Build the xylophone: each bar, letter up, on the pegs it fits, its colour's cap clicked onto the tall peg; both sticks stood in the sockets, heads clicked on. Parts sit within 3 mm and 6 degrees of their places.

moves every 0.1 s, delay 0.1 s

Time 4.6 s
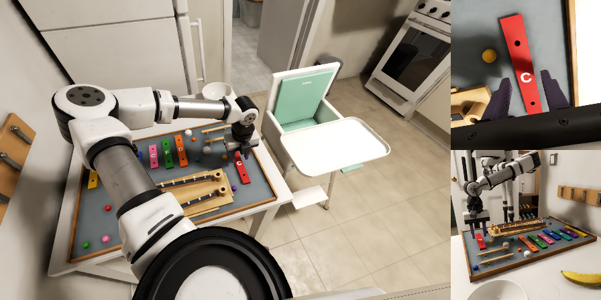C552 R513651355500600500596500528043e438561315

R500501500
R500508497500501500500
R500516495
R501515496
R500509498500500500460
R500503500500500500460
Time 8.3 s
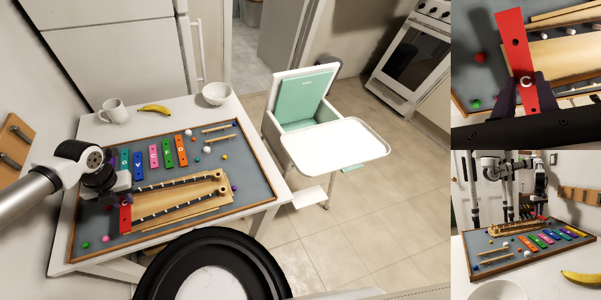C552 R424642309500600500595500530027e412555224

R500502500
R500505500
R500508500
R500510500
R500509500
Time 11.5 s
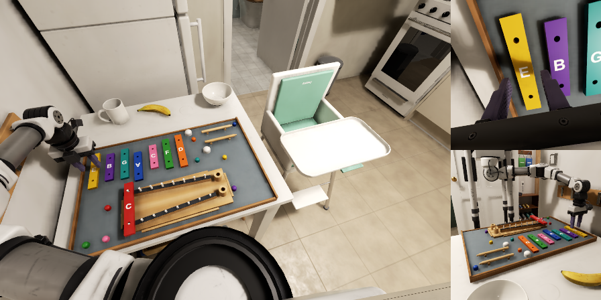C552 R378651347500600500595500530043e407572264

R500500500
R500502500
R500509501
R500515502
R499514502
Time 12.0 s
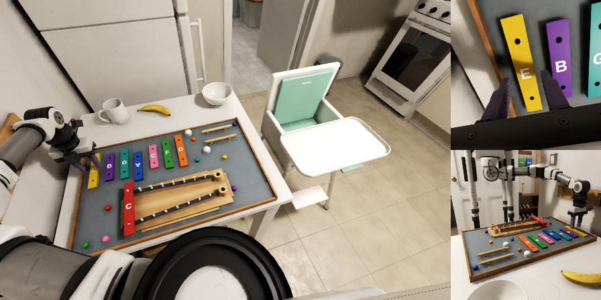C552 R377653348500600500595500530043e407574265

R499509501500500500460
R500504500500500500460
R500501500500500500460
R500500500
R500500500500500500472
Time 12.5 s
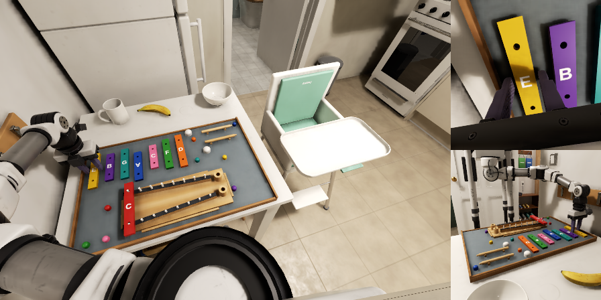C552 R377656348500600500595500530028e407576265

hold
R501498500
R502489499
R506479497
R521474489
R539475480
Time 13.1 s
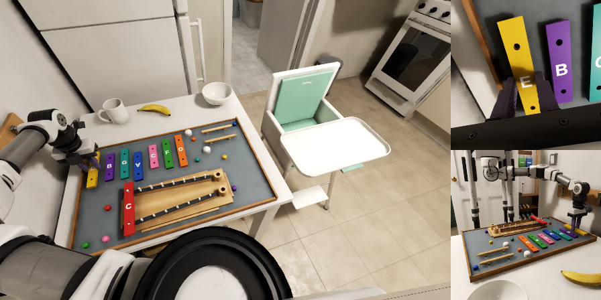C552 R378652347500600500595500530027e407573264

R552480473
R558486470e500483462
R560490468e502484464
R561492468
R562492468
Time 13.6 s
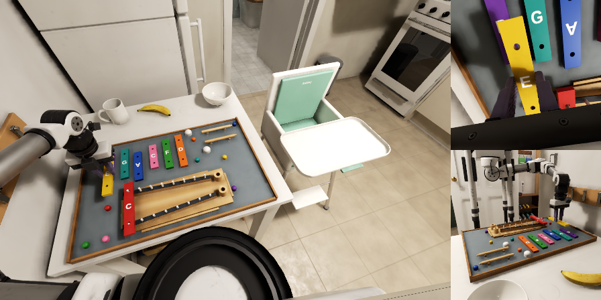C552 R404643334499600500595501530027e407562246

R561493468
R558495469
R555498472
R543502479
R529506485
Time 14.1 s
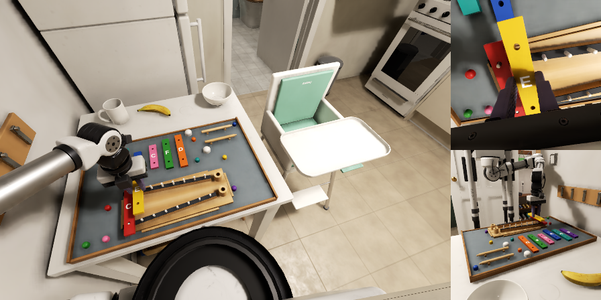C552 R436640316500600500595500530027e410553234

R514505493
hold
hold
R500500500
R500501500
R500503500
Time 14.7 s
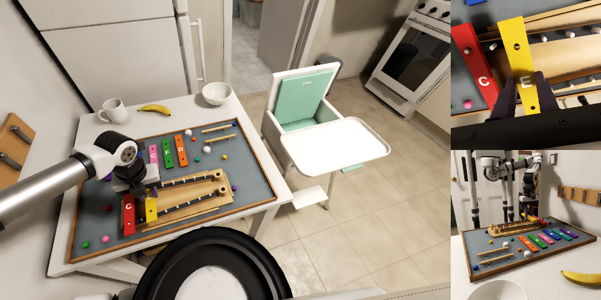C552 R442641313500600500595500530027e410553234

R500505500
R500507500
R500509500
R500510500
R500509500
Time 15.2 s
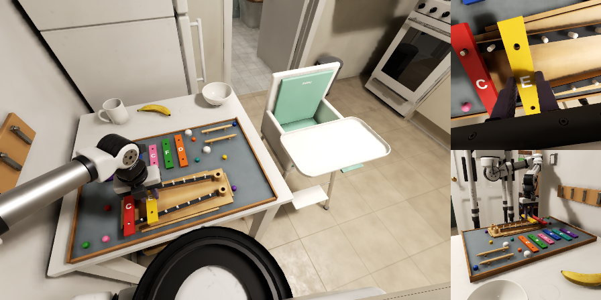C552 R442644313500600500595500530027e409555235

R500508500
R500507500
R500505500
hold
hold
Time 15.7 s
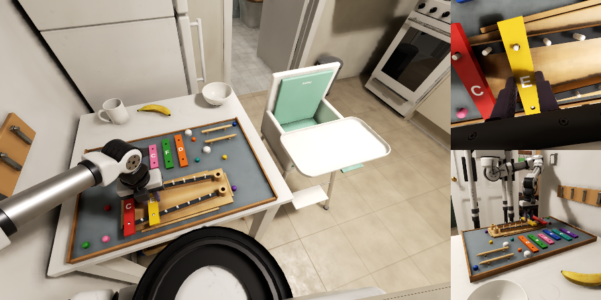C552 R442648313500600500595500530027e409557236

R500500500500500500510
R500500500500500500508
hold
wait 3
R500499500500500500504
R500492500
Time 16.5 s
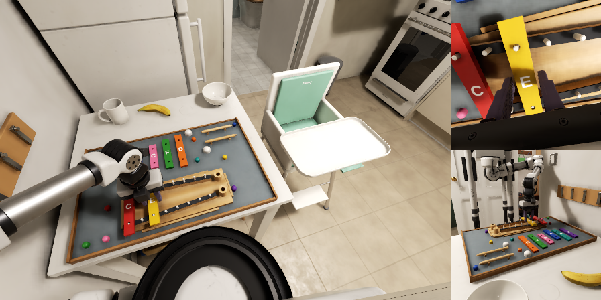C552 R442648313500600500595500530035e409557236

R499484501
R494484506
R486489514
R476496526
R467500536
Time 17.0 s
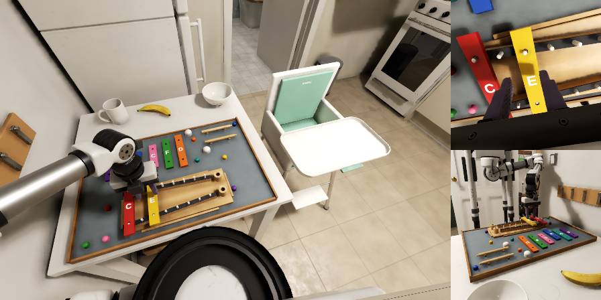C552 R438642317500600500595500530039e409554236

R461504542
R459506544e495517532
R458508545e496520533
R458509545
R460511542
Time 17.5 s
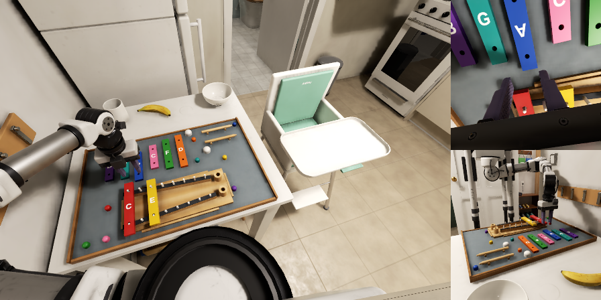C552 R417645340501600499595499530039e407562251

R465511538
R473512528
R483512518
R491508508
R497503503
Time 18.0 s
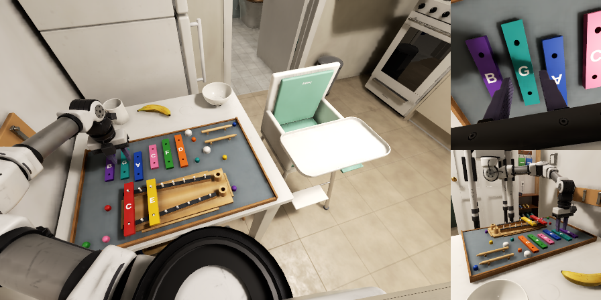C552 R403651355501600500595500530039e408569267

hold
hold
R500508501
R500515502
R500515501
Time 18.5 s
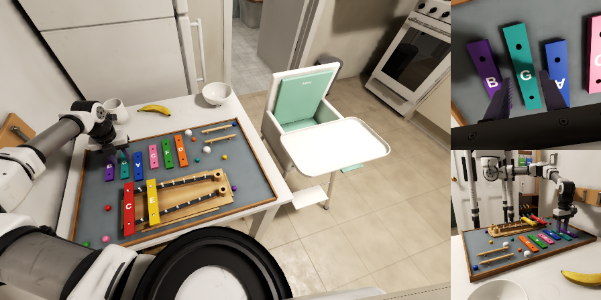C552 R403653356500600500595500530039e408571268

R500509500500500500461
hold
R500501500
hold
hold
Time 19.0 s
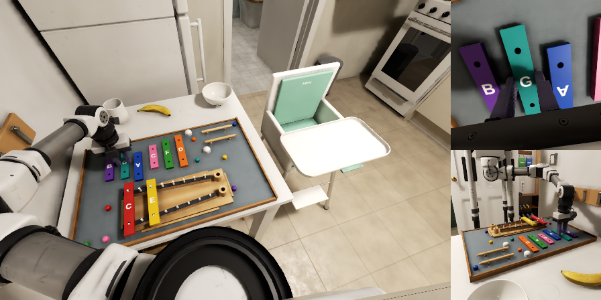C552 R403656356500600500595500530027e408573269

hold
R500499500
R500489500
R503478498
R516469489
R531467480
R543473472
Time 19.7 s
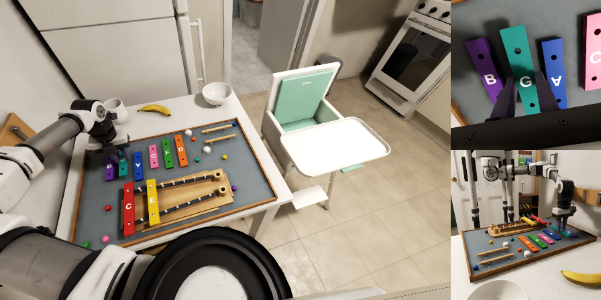C552 R406649354500600500595500530027e408568266

R550483467500500500500
R554491465
R556495464
R556496464
R555497464
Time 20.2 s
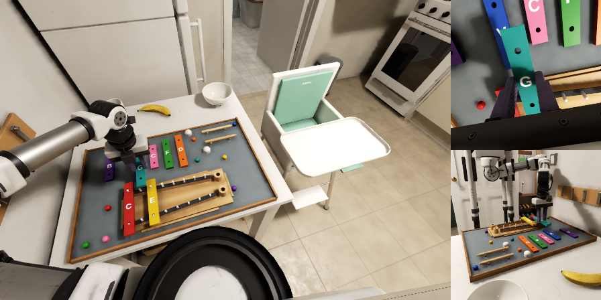C552 R434640335499600501595501530027e408555251

R553499466
R549502469e501496495
R537505476
R525507485
R513506493
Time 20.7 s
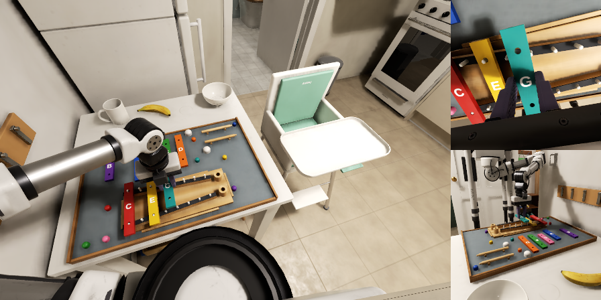C552 R456640321499600500595500530027e409553248

hold
hold
hold
R499502499
R499505499
R499507500
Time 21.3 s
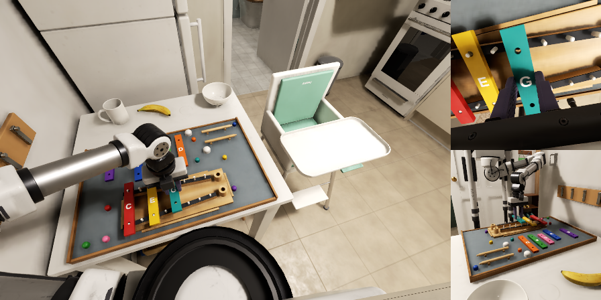C552 R459642319500600500595500530027e409553249

R500509500
R500509500
R500510500
R500509500
R500507500
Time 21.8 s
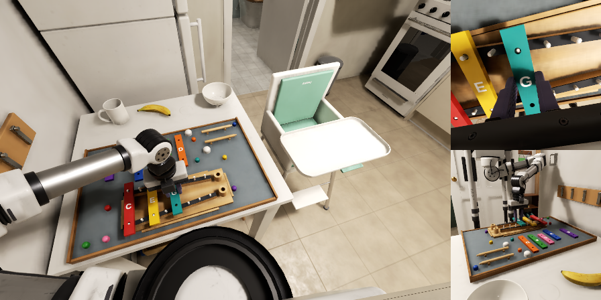C552 R459647318500600500595500530027e408556251

R500504500
hold
hold
R500501500500500500510
R500501500500500500508
hold
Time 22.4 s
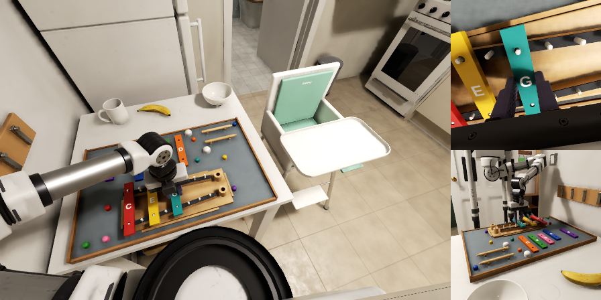C552 R459648318500600500595500530027e408557251

hold
R500494500501500500506
R500486500
R495482502
R485486507
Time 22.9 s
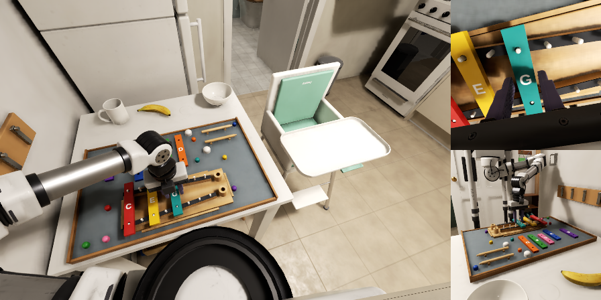C552 R459646318500600500595500530035e408556250

R470492514
R456498521
R447502525
R443504527
R441505528
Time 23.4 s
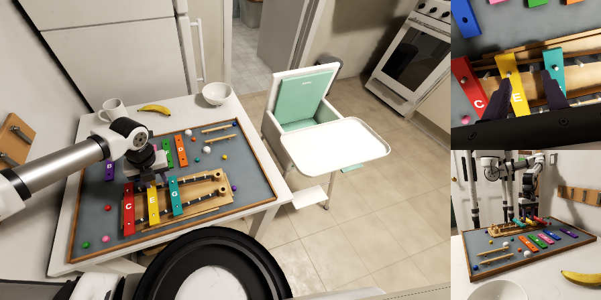C552 R442642327500600500595500530043e408555247

R440506527
R440507527
R440507528500501501500
R443508528
R446509526
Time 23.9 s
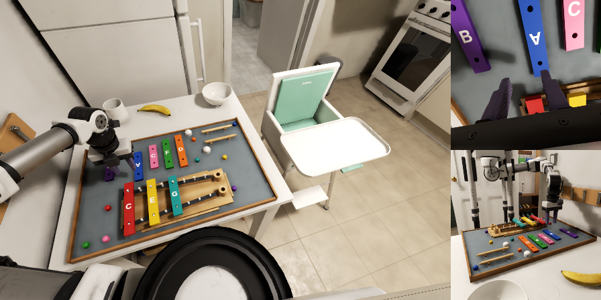C552 R408646343500600500596500529043e407564257

R455511521
R468512516500500500500
R482510509
R493506504
hold
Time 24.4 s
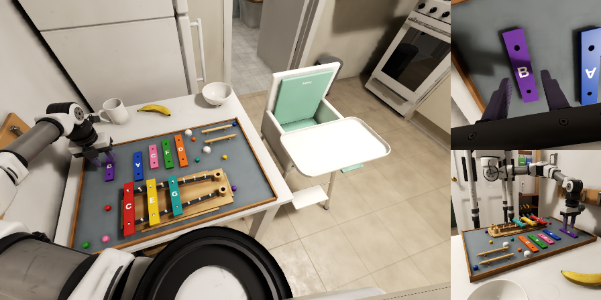C552 R391650351501600500596499529043e408570265

hold
hold
R500508500
R500515501
R500515501
